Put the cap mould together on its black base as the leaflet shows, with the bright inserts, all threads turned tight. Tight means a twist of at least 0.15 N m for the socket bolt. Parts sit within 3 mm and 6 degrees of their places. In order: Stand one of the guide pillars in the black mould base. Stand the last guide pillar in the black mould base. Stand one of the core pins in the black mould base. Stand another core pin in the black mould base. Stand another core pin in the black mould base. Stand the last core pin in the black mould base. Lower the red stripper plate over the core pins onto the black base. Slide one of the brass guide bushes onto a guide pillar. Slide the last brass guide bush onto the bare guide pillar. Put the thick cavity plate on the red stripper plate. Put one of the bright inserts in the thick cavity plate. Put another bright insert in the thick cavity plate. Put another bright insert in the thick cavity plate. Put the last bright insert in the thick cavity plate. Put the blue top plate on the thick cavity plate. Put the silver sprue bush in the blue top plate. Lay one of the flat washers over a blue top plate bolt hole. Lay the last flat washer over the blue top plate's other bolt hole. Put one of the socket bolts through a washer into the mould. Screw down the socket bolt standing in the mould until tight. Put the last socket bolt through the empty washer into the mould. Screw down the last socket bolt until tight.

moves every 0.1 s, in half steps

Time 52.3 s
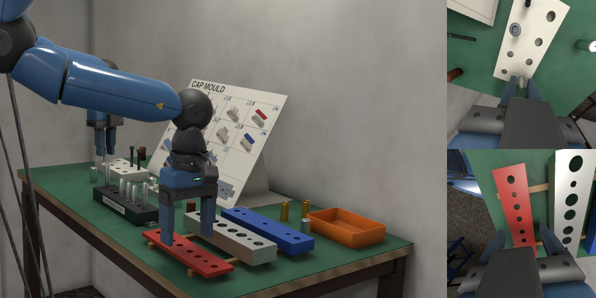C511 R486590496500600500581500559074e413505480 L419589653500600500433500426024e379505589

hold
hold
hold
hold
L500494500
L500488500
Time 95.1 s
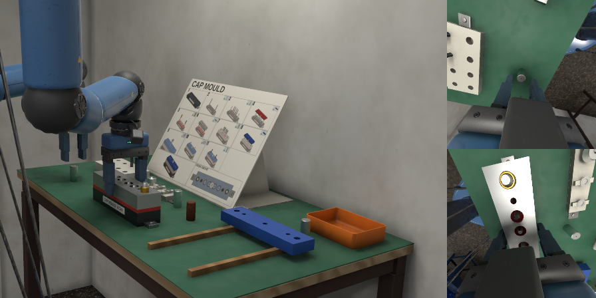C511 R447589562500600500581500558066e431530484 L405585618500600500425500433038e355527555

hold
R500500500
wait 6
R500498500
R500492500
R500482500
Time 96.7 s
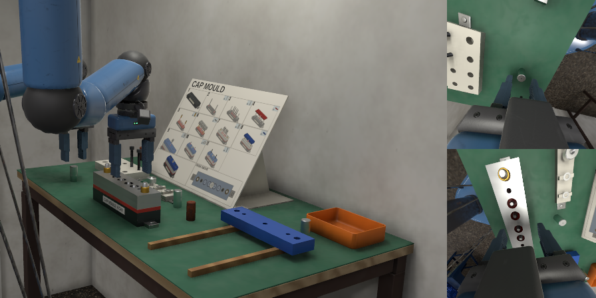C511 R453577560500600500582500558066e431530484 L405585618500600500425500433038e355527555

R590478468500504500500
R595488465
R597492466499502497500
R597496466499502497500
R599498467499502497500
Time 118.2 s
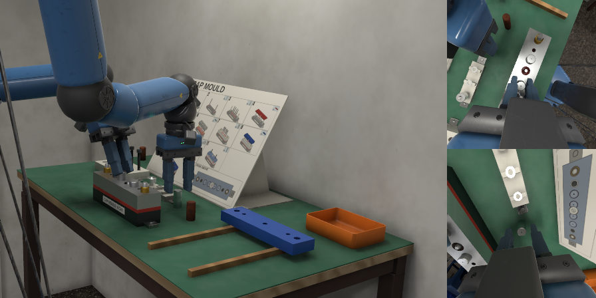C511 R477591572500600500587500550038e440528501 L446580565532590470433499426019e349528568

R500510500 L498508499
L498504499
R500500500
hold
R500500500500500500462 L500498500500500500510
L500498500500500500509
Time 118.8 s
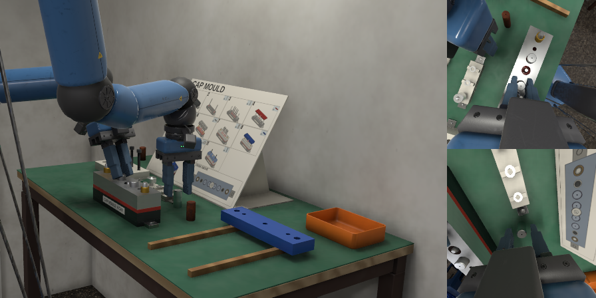C511 R477592572500600500587500550038e440528501 L446581565532590471433499426019e349528568

hold
hold
hold
hold
hold
L500500500
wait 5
L500496500
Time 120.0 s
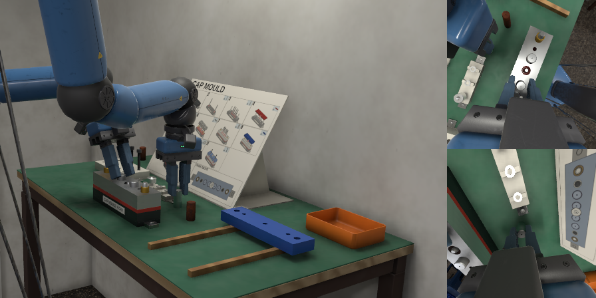C511 R477592572500600500587500550019e440528501 L446581565532590471433499426028e349528568

R500498500 L500490500
R500494500 L500480500
R500486500 L501474503502500501500
R498476499 L505472521506500506500
R498466499 L513472543512500513514
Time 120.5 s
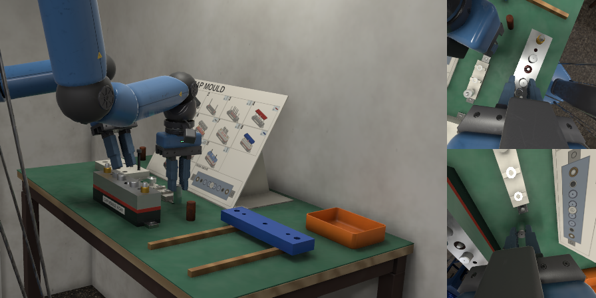C511 R476588572500600500587500550019e440528501 L447575568529592474433500426028e351528568

R500454500 L521482567517500519500
R498442499 L527494581517500519500
R484434492500496500500 L528504588517500519500
R466434482500494500500 L527514588519500519500
R446444473499494502500 L525522585519500519500
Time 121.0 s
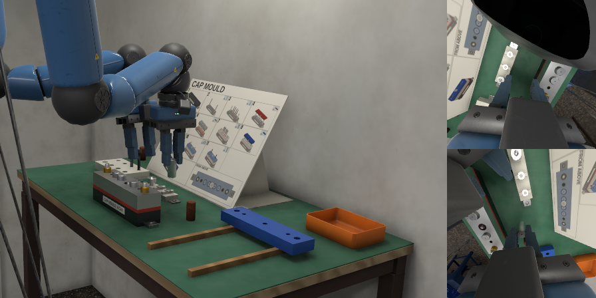C511 R471572569501600501585499552019e438528499 L454576590512599489433500426042e370530572

R428458464499494502500 L522528582517500519500
R419476459500492500500 L519540566516500516500
R421490460500492500500 L513548547514500513500
R433508466497492501500 L507540523510500508500
R450524474497494501500 L502526507
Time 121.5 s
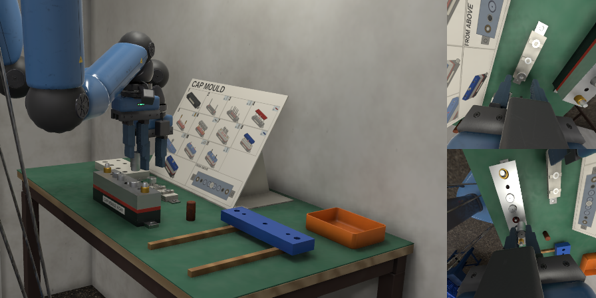C511 R452569560501600500581500558019e432530486 L458586604500600500433500426042e383528576

R473528486 L498514499502500501500
R491522495
R498516499
R500510500
hold
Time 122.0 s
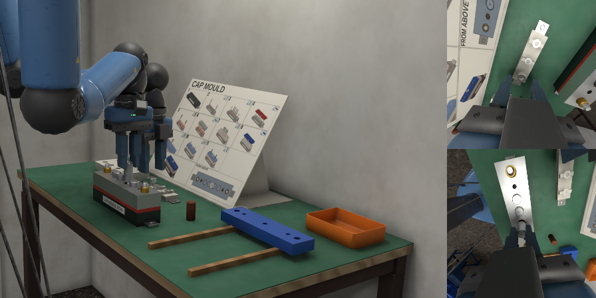C511 R450574559500600500581500558019e431530483 L458587603500600500433500426042e382528576

R500500500
hold
L500500500
hold
R502500501502500501500
R501502503
R499508502
R500512500
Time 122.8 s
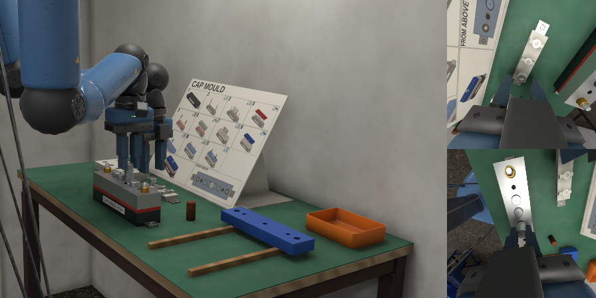C511 R450575559500600500581500558019e431530482 L458587603500600500433500426042e383528576

R500510500
R500506500
hold
hold
hold
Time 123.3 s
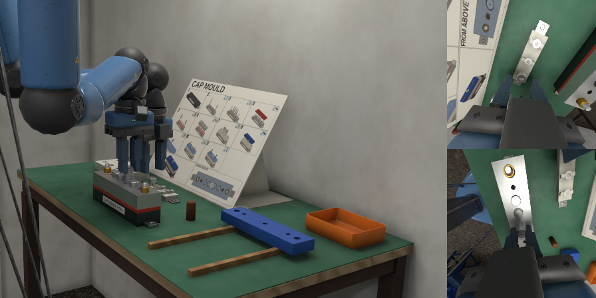C511 R450576559500600500581500558019e431530482 L458587603500600500433500426042e383528576

R498510499
R498522499
R500524500
R501522498
R500516500
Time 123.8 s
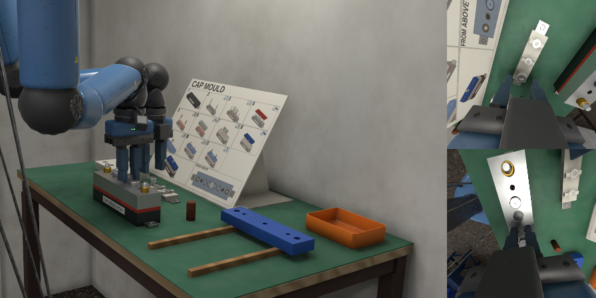C511 R450582559500600500581500558019e430530481 L458587603500600500433500426042e383528576

R500510500500500500510
R500504500500500500509
hold
hold
hold
R500494500
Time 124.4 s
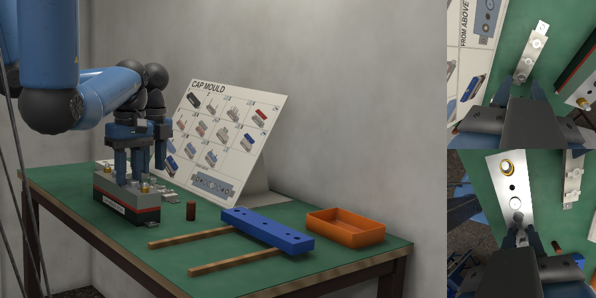C511 R450583559500600500581500558028e430530481 L458587603500600500433500426042e383528576

R500488500
R500480500
R503474497
R525470488
R553472476500500500540
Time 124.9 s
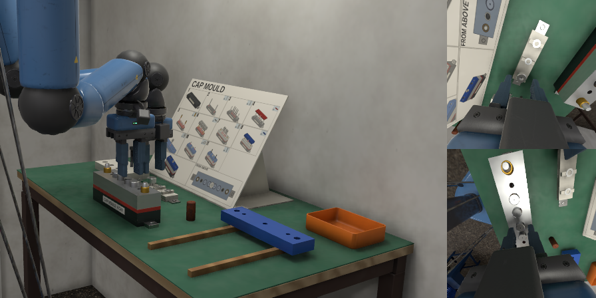C511 R452577558500600500581500559028e430530481 L458587603500600500433500426042e383528576

R575480467500500500540
R586490460500500500540
R594496456498500499537
R594498456
R594500456
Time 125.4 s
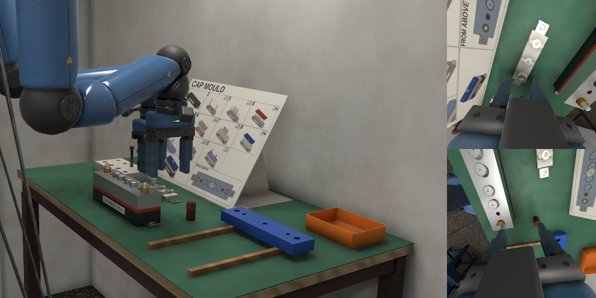C511 R475574547499600500581501559068e430530483 L458587603500600500433500426042e383528576

R595504457
R595506457
R595508457
R595510457
R594514456
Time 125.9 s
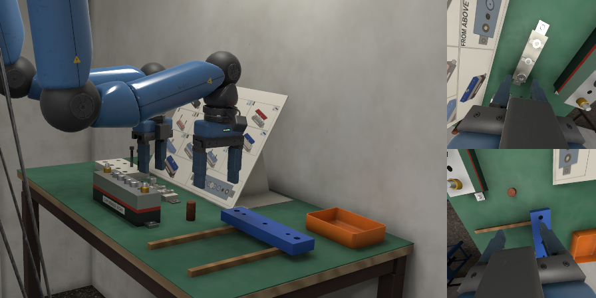C511 R501576535499600500581501559074e438529489 L458587603500600500433500426042e382528576

R593518458
R590522460
R578532466
R560538474
R532534486
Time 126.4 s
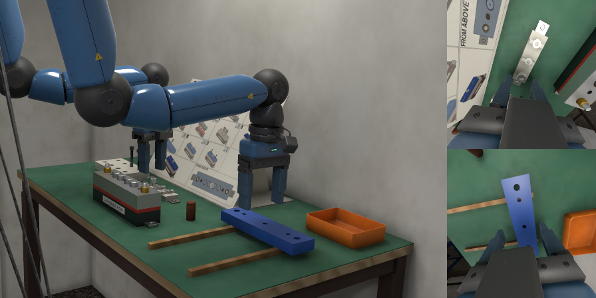C511 R523584525499600500581501559074e450527492 L458587603500600500433500426042e382528576

R510524495
R500512500
hold
R500500500
hold
hold
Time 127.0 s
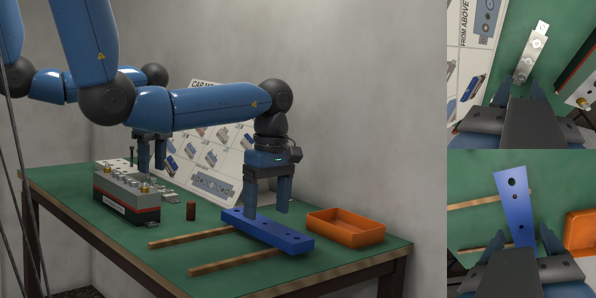C511 R524587525500600500581500559074e451527493 L458587603500600500433500426042e383528576

hold
R499518502
R499536502501498498500
R498538499
R498532499500500500500
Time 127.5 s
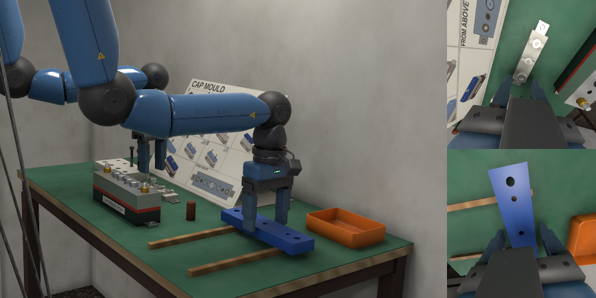C511 R524594525500600500581500559074e451527493 L458587603500600500433500426042e383528576

R500522500
R499512502
hold
R500502500
R500500500500500500460
R500500500500500500460
R500500500500500500460
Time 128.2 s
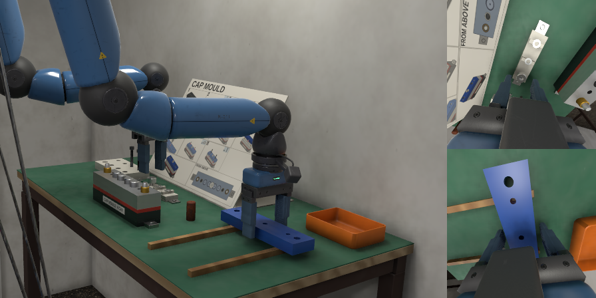C511 R524596525500600500581500559074e451527493 L458587603500600500433500426042e383528576

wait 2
R498498499500500500460
R500498500500500500490
R500498500500500500490
R500498500500500500490
R500494500
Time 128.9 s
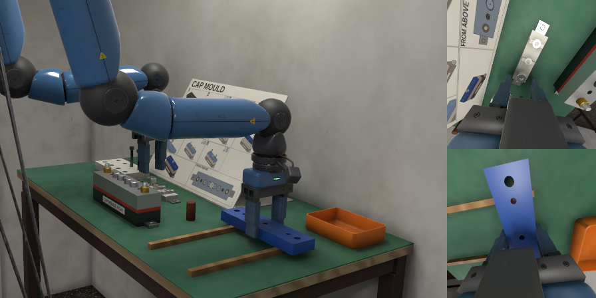C511 R524597525500600500581500559056e452527493 L458587603500600500433500426042e383528576

R500488500
R500478500
R500468500
R500458500
R495446502
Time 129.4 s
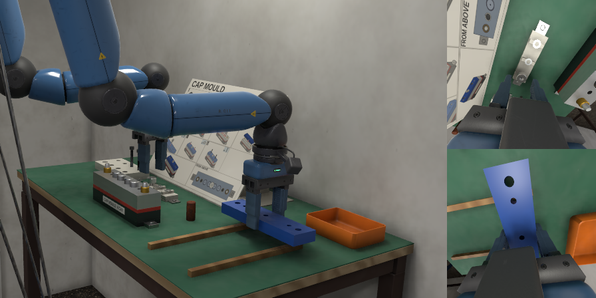C511 R524591525500600500581500559056e451527493 L458587603500600500433500426042e383528576

R475438512
R449438525
R426448536
R411458543
R404468545
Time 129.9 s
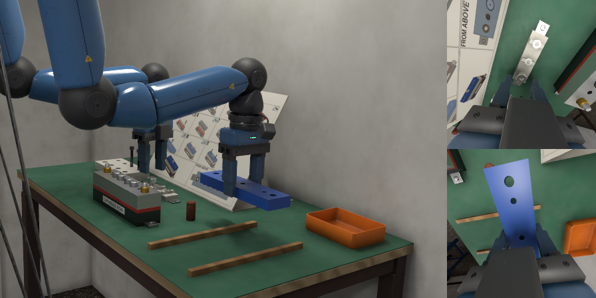C511 R509577532500600500581500559056e442529490 L458587603500600500433500426042e383528576

R403474547
R403478547
R403482547
R401486548
R401488548
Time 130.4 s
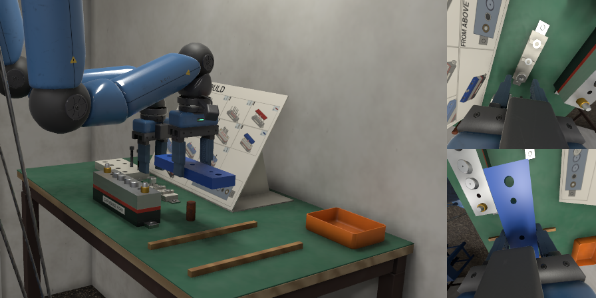C511 R483572545501600499581500559056e432530485 L458587603500600500433500426042e383528576

R401490548
R401492548
R401496548
R403500547
R416510541
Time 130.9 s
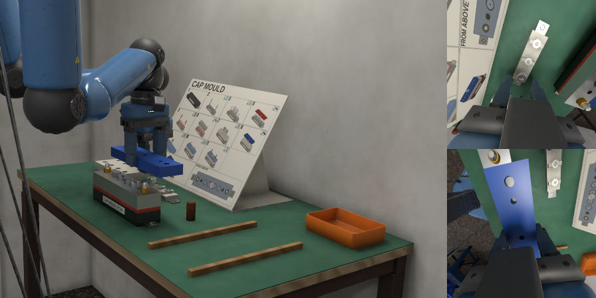C511 R457571558501600500581500559056e431530484 L458587603500600500433500426042e383528576

R434518532
R462518517
R487514506
R499508502
hold
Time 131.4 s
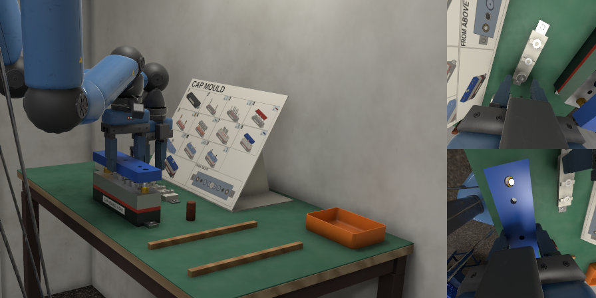C511 R448576562500600500581500559056e431530485 L458587603500600500433500426042e383528576

hold
R498496499
hold
hold
R500498500500502500500
R498500499
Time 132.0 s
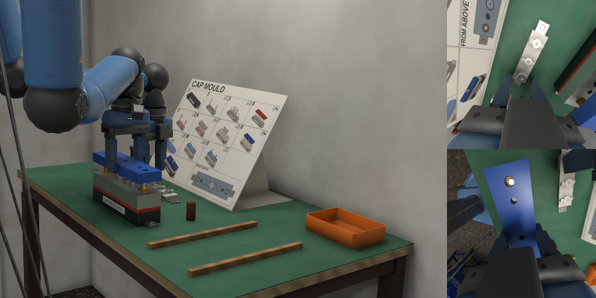C511 R448576562500600500581500559056e431530485 L458587603500600500433500426042e383528576

R498502499
R498504499
R500504500
hold
R500498500
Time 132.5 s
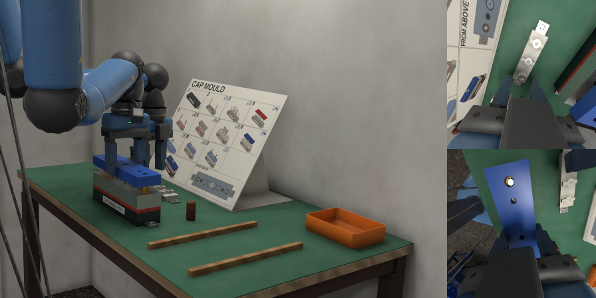C511 R447578562500600500581500558056e431530485 L458587603500600500433500426042e383528576

hold
hold
hold
R498502499 L498512499
R498508499 L498524499
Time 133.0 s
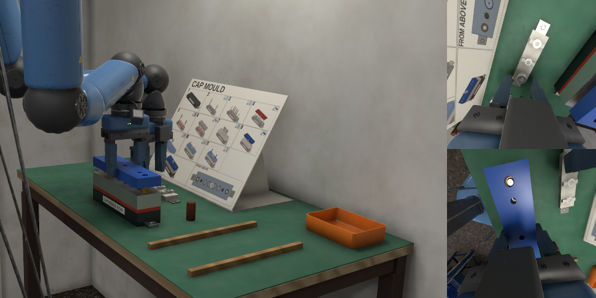C511 R447579562500600500581500558056e431530485 L458589603500600500433500426042e382528576

R500512500 L498528499
R500510500 L500524500
R500506500 L500516500
R500506500500500500510 L500508500500500500460
R500502500 L500502500500500500460
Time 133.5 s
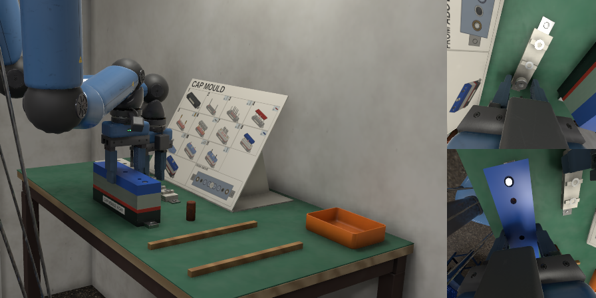C511 R447583562500600500581500558056e431530485 L458594603500600500433500426042e383528576

L500500500500500500460
L500500500500500500460
hold
hold
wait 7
R500492500
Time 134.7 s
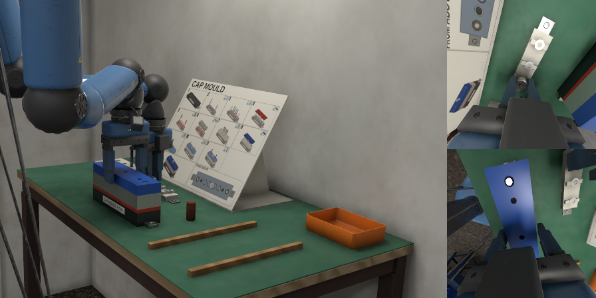C511 R447582562500600500581500558066e431530485 L458594603500600500433500426022e383528577

R500484500 L500498500
R500470500 L500494500
R501460496500506500500 L500488500
R517460487500528500500 L498478499
R536466475500554500464 L498468499
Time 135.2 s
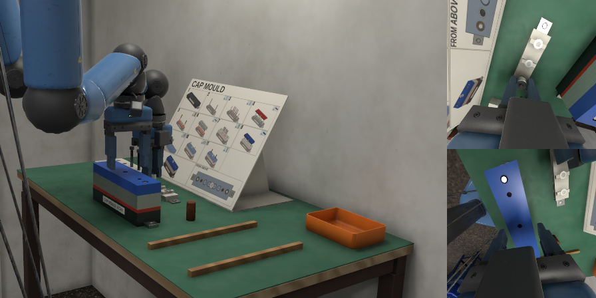C511 R450573561500600500589500546066e431530484 L458590604500600500433500426022e383528576

R556474462500566500500 L501456498
R567482454500570500500 L499444496
R575490450500570500500 L495434479
R578496447498570499500 L489432458
R578498447499570497500 L484440437
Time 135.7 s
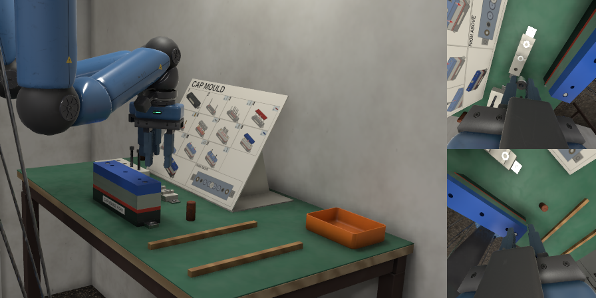C511 R469570547499600500598501481030e429530481 L456574597500600501433500426022e381529575

R578502447499570497500 L481452421
R575508448498570499500 L479466410
R572514453498570499500 L478476405
R560522462499566497500 L476484405
R544528471499558497500 L477492407
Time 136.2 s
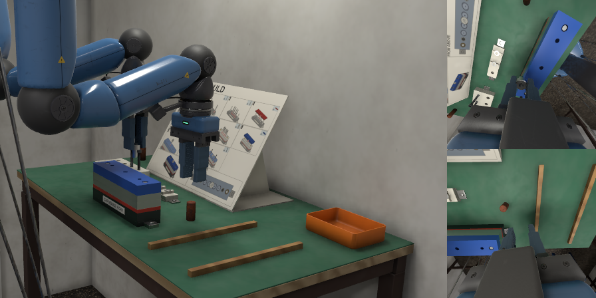C511 R488574535500600500567500426030e429530482 L450566573500600501433501426022e374529571

R524518485501536498500 L480510423
R508506496 L486522442
L492524468
L498520489
R500500500
